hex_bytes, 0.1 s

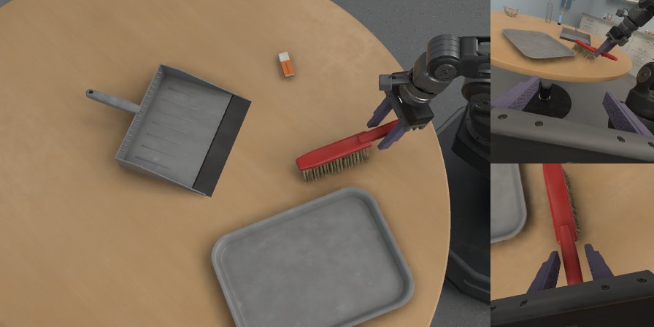R 164 1544 725, -40 91 -15, -35 0 94, 44. L 499 1495 430, -88 27 40, 40 -4 91, 110. Camera 2346, -7 92 39, 100 8 0

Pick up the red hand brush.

800800800800800800F7C800800800800800800000
